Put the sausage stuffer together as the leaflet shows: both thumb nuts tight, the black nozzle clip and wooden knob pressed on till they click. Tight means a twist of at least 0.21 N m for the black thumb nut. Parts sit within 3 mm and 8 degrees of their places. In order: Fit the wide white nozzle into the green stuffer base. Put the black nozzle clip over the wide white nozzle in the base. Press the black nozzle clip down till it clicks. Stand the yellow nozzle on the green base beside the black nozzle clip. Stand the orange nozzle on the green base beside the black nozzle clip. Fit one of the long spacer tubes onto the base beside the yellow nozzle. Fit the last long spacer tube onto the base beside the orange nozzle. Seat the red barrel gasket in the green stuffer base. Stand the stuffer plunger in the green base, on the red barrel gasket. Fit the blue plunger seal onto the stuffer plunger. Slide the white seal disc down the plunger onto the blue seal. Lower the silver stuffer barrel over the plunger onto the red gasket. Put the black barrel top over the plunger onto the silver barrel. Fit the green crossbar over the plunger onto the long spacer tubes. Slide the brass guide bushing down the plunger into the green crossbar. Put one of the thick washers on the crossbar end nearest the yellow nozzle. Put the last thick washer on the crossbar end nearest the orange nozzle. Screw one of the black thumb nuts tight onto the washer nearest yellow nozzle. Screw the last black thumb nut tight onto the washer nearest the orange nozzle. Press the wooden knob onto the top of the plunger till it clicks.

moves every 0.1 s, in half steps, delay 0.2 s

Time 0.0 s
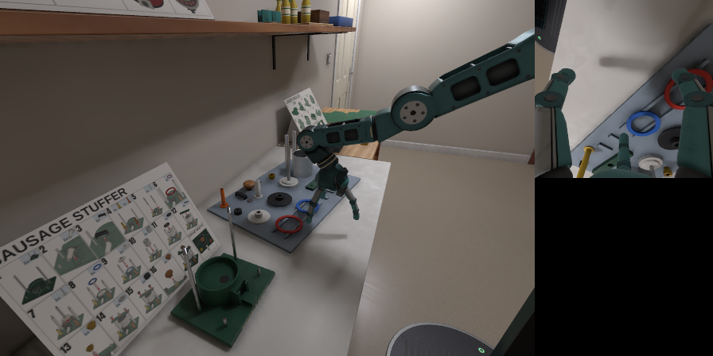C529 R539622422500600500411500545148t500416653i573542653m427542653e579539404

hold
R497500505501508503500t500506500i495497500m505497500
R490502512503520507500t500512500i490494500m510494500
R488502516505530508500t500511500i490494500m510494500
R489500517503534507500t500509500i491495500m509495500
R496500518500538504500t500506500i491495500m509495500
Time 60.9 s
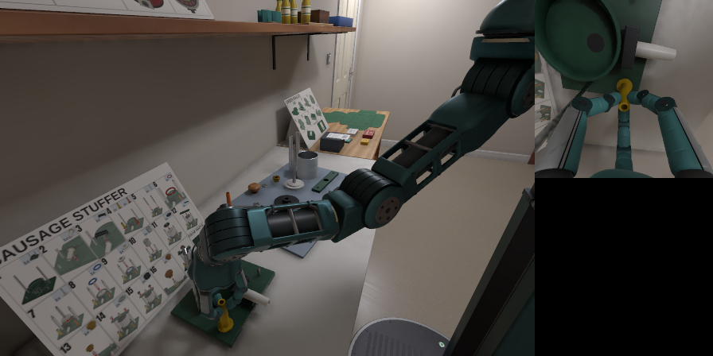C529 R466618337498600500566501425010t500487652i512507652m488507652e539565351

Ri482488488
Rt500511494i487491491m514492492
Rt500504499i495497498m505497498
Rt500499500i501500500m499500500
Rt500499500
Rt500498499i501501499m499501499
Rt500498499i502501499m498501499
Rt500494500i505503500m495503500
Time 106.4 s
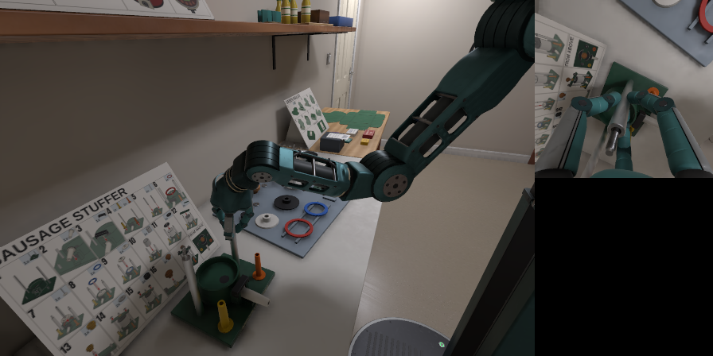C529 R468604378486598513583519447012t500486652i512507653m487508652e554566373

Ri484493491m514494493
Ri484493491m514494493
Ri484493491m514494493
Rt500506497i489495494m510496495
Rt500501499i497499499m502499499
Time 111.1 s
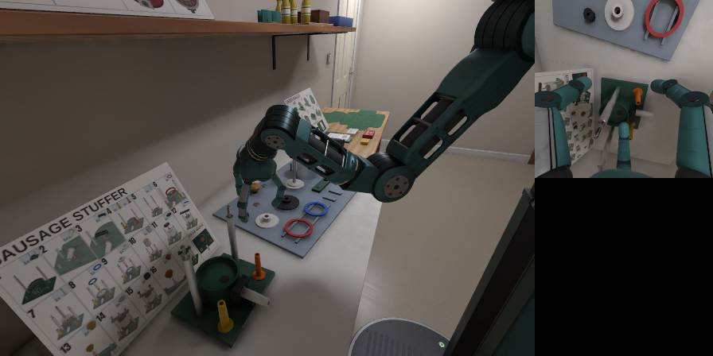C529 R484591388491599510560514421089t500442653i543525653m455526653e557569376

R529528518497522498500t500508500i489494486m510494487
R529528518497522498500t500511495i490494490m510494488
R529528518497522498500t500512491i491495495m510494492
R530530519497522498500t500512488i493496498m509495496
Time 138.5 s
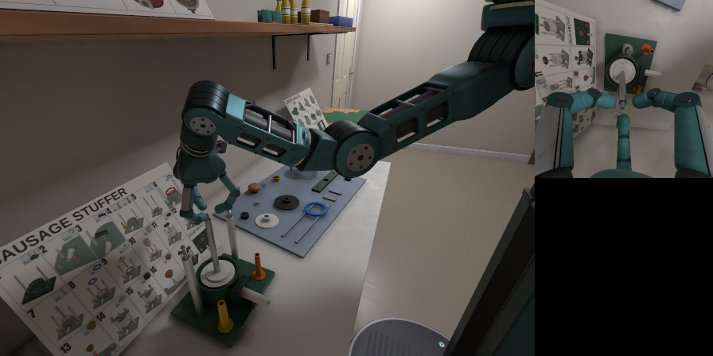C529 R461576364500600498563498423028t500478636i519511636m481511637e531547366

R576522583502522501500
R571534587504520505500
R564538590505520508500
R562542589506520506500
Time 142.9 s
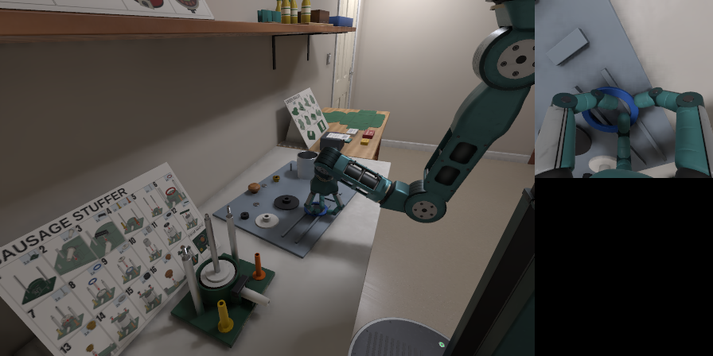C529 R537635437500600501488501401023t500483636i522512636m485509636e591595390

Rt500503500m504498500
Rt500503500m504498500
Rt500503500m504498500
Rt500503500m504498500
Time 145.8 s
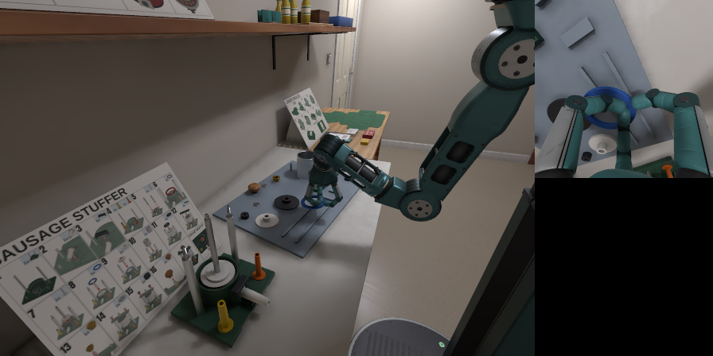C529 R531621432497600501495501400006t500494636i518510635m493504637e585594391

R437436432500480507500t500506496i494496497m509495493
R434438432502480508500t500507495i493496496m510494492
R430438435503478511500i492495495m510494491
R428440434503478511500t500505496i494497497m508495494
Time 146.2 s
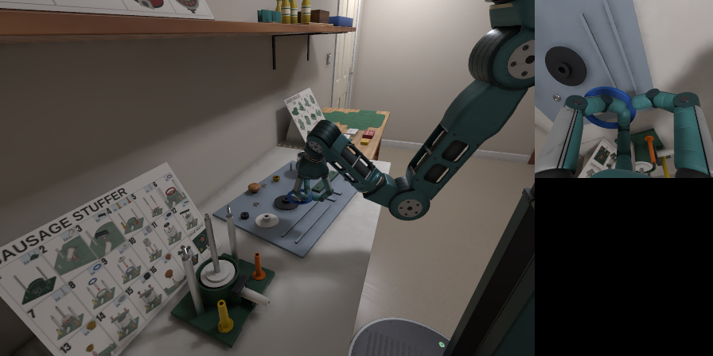C529 R518607417491600502509503400006t500494636i518510635m493504637e574590388

R427442433503478511500t500506496i494496496m508495493
R429444429504480509500i494497497
R433446427502480508500
R436448422500480507500
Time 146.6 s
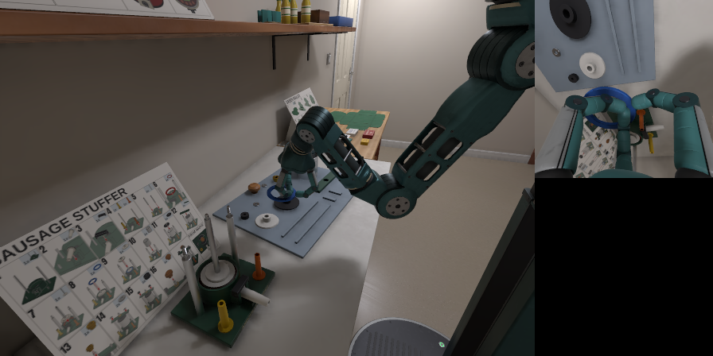C529 R503595403483599503524507403006t500494636i518510635m493504637e562584382

R437450420499480506500
R434450421500480507500
R430452423499480509500
R427454424501480510500
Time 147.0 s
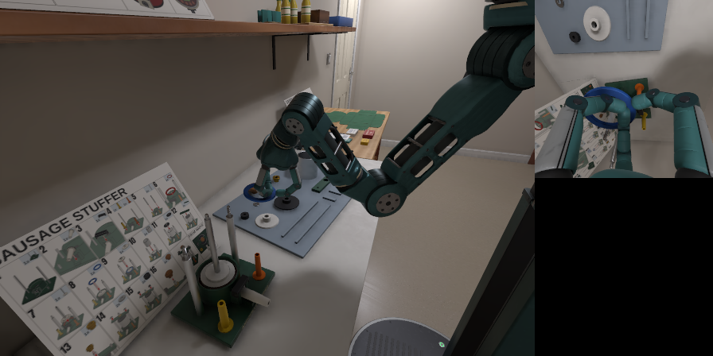C529 R489584387479598501537509407006t500494636i518510635m493504637e551576375

R429458425501480510500i493496496m509495493
R433466427502482508500t500507495i492495495m510494492
R440478434500484507500t500508494i491495494m511494490
R456494453500486507500
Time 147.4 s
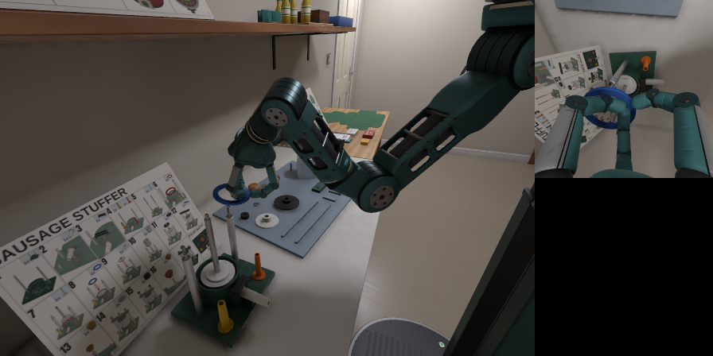C529 R474575371473596499549513414006t500494636i518510635m493504637e543566367

R473508471500490507500
R489514488m511494491
R497512498t500506496i494496497m508495494
R501508503
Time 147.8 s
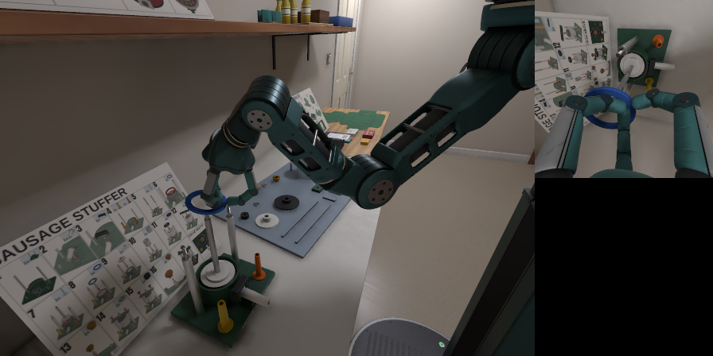C529 R466574362469595497556515418006t500494636i518510635m494504637e542564363

hold
R500500500
hold
R502502501
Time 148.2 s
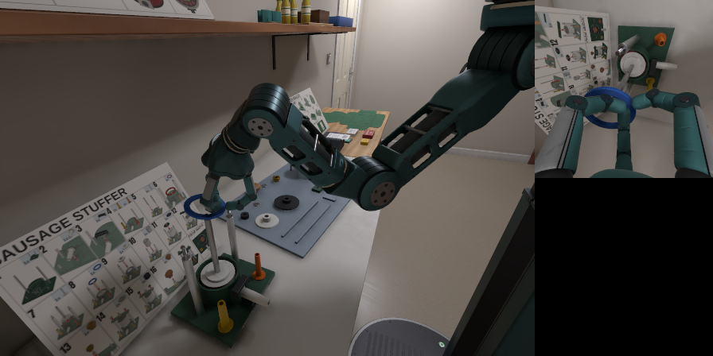C529 R466575362469595497556515418006t500494636i518510635m494504637e543565364

R504522500
R509546501
R509574501
R504590500
R502600501
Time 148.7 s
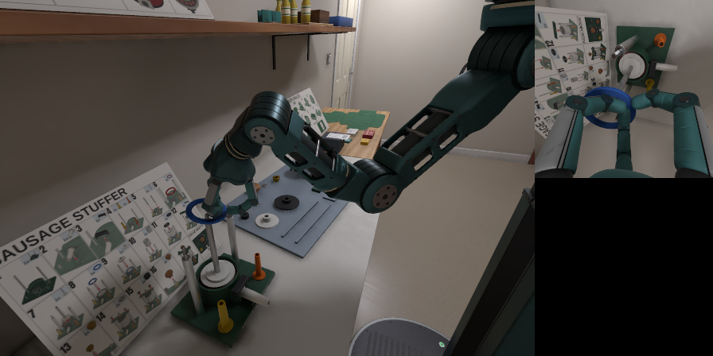C529 R467582362469595497556516418006t500494636i518510636m494504637e547570365

R499600502
R497594501i493496496m509495493
R497580501t500507495i492496495m510494492
R498560499i491495495m511494491
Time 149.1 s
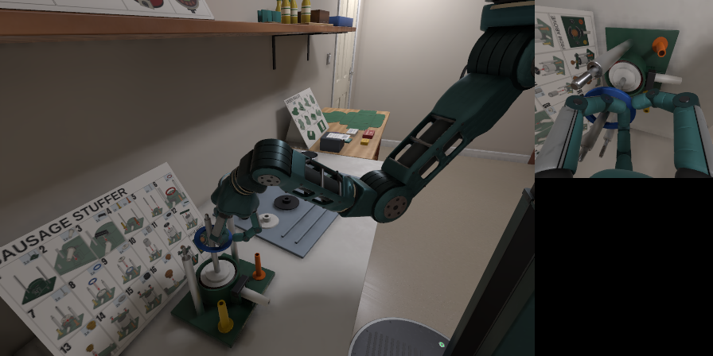C529 R467602362469595497556515418006t500494636i518510636m494504637e553576367

R500540500t500508494i491495494
R500522500t500506496i494496496m508495493
R500512500
R500506500
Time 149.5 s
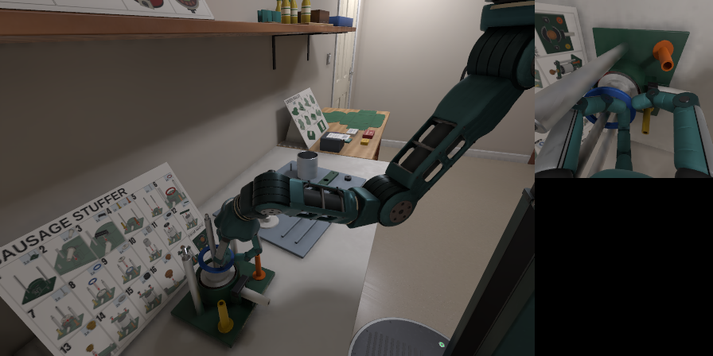C529 R466614362469595497556515418006t500494636i518510635m494504637e555578367

hold
hold
hold
hold
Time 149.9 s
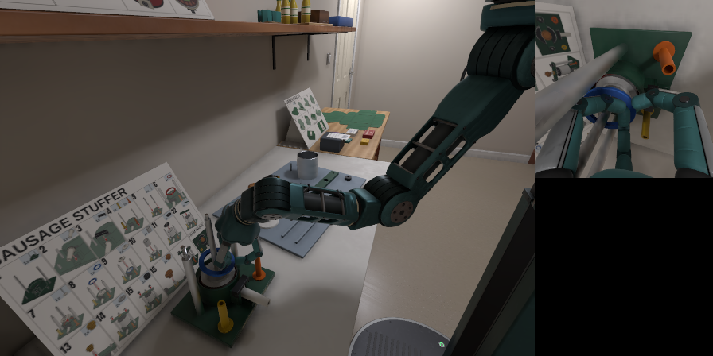C529 R466615362469595497556516418006t500494636i518510635m494504637e556578367

R497510501
R496520500
R496522500
R498518499
R500514500
R500510500
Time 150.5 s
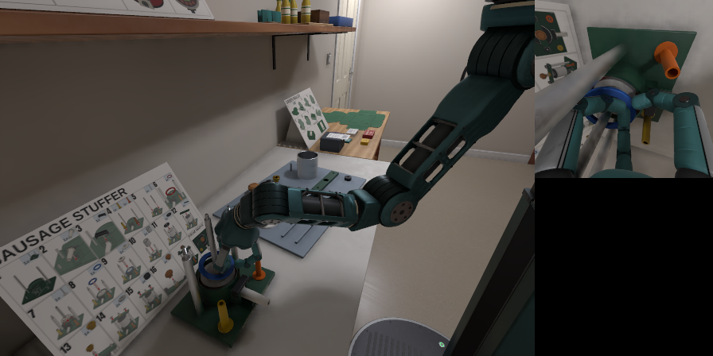C529 R466618362469595497556516418006t500494636i518510635m494504637e556578368

R500506500
hold
hold
hold
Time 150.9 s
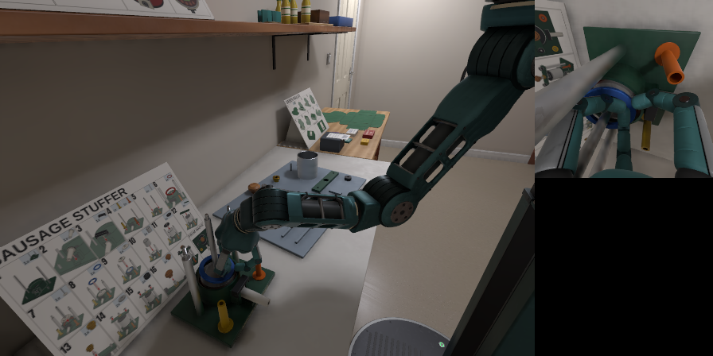C529 R466620362469595497556516418006t500494636i518510635m494504637e556579368

Rt500504496i495497497m506496494
R500498500t500495499i498499499m498501497
R498498499501500503500t500485501i502501500m489507499
R497498501t500482501i503502501m486508500
R497498501501500503500m488507501
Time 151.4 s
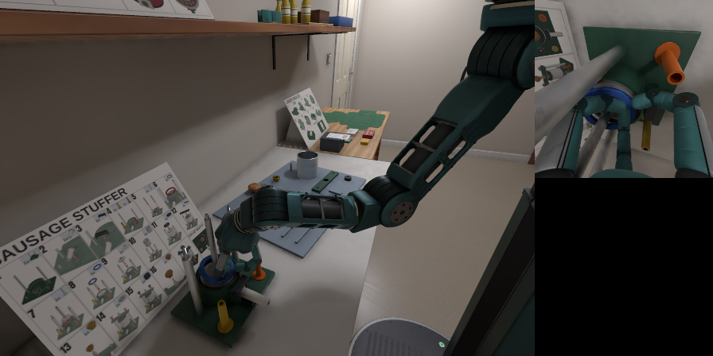C529 R466620362469595497556516418008t500492635i518510635m493504636e556579368

hold
R498500499499500502500
R500500500
R502494501
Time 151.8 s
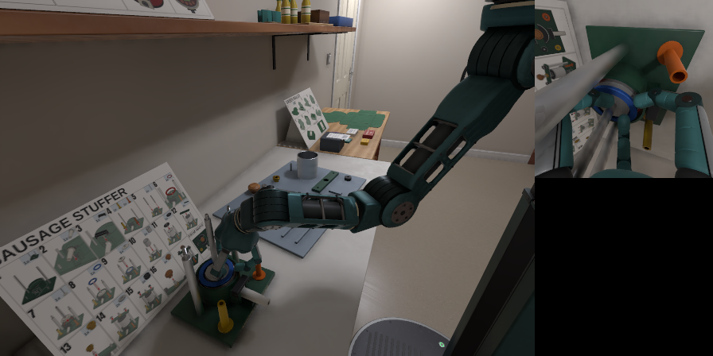C529 R465620362467594497555517418031t500476637i521512636m480512636e556579368

R502488501
R504484500
R504482500
R504488500
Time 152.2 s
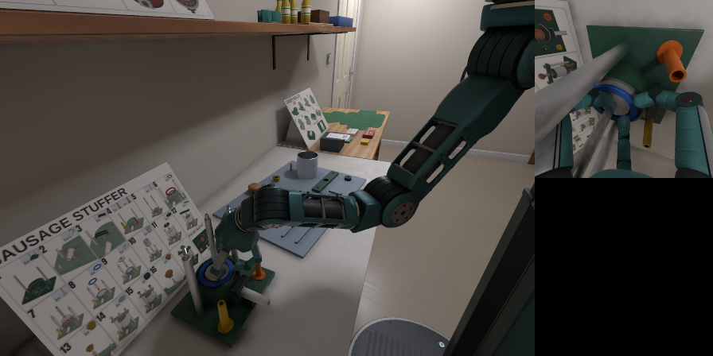C529 R465618362467594497555517418032t500475637i521512636m479512636e556579368

hold
hold
hold
hold
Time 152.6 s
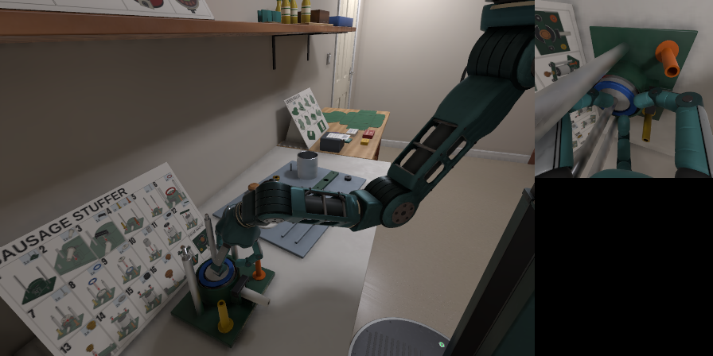C529 R466616362467594497555517418032t500475637i521512636m479512636e557579368

hold
R498500499
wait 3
Rt500503504m503498501
hold
Rt500503504m503498501
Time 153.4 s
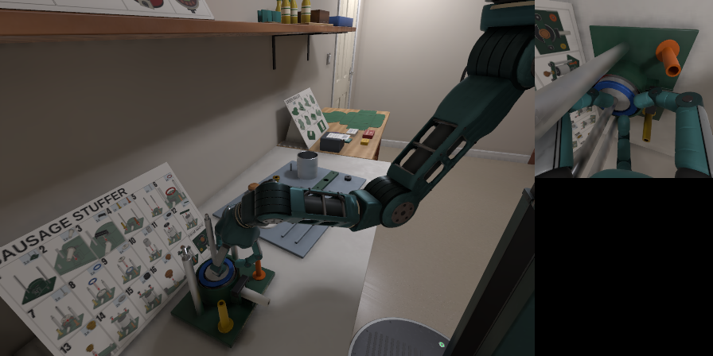C529 R466616362467594497555517418032t500475637i521512636m479512636e556579368

Rt500503504m503498501
Rt500503504m503498501
Rt500504503m503498501
Rt500506501m503498501
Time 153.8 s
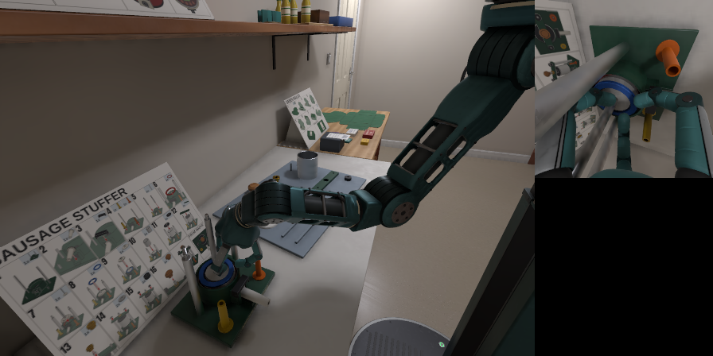C529 R466616362467594497555517418026t500479643i521512636m483510638e556579368

Rt500507500m503498501
Rt500508499m503498501
Rt500508498m504498501
Rt500508498
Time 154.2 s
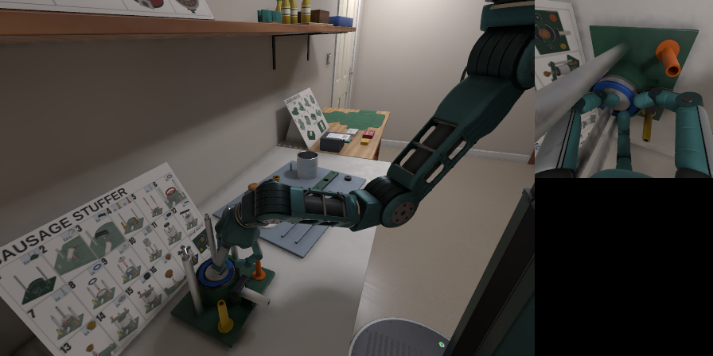C529 R466616362467594497555517418019t500486644i521512636m486508639e556579368

Rt500505499m504498501
R499502502m504498501
R495510504
R491516504m504498500
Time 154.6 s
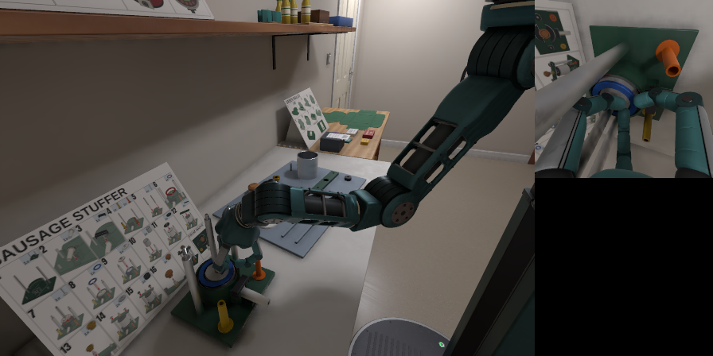C529 R466616362467594497555517418011t500494643i521512636m490506641e556579368

R493518503t500500501m504498500
R499514502m504498500
R503508502m504498500
R507506500t500501499m504498500
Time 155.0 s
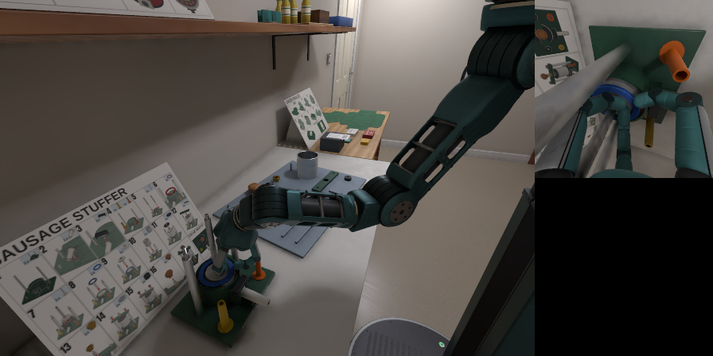C529 R464619363467594497555517418010t500494644i521512636m492505642e556579368

R509506501m503498500
R509502501m503498501
R506494501t500502498m502499501
R503486499
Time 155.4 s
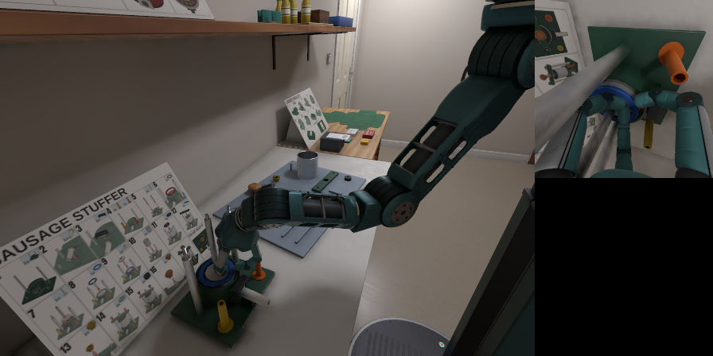C529 R465619363466594497555517418010t500493644i521512636m493504644e557579368

R500486500t500502499m501500501
Rt500501500m500500502
hold
Rt500501500m500500502
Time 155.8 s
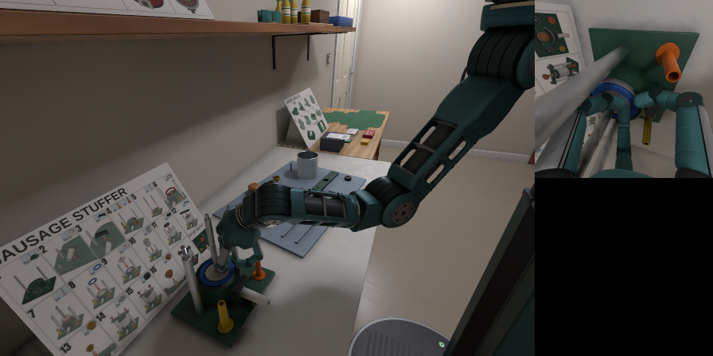C529 R466617363467594497555517418010t500493644i521512636m493504646e557579368

Rm499500502
hold
Rm498501502
Rm498501502
Rm498501502
Rm498501502
Rt500500501
Rt500499501
Rt500499502
Rt500498503
Rt500497503
Rt500496504
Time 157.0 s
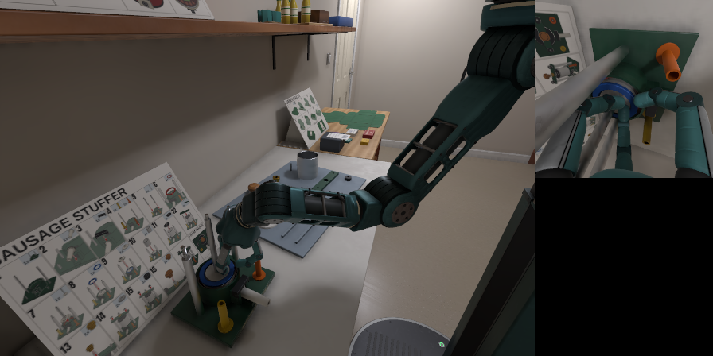C529 R466617363467594497555517418017t500488651i521512636m488507652e557579368

Rt500496504
Rt500496503
R497502501t500497502
R496506500
R499504502
R506504501m499500501
R508502503
R507500500m499501502
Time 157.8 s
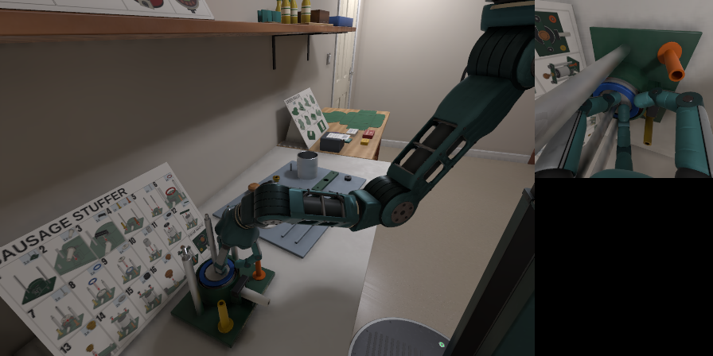C529 R465618363467594497555517418018t500486652i521512636m488507652e557579368

R504492500
R503484499
R500486500m500500499
R500492500
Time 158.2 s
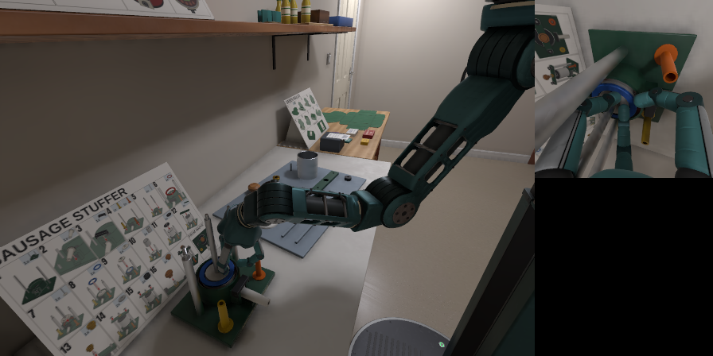C529 R467617363467594497555517418019t500486652i521512636m487508654e557580368

R500498500m501500499
hold
R500500500501500498500
R497502501503500492500
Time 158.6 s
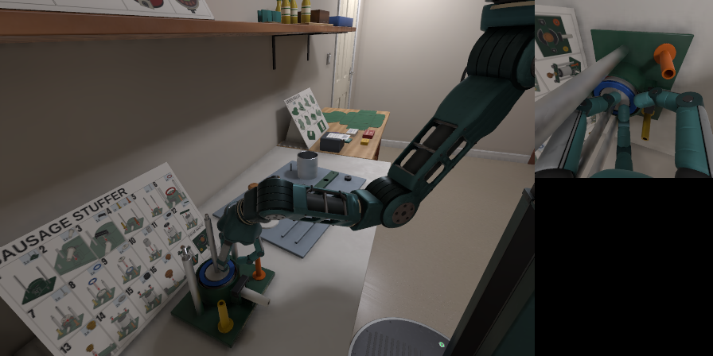C529 R467615363467594497555517418019t500486652i521512636m488507653e557580368

R495504504504500486500
R497506505504500486500
R498506503504500490500
R501508503
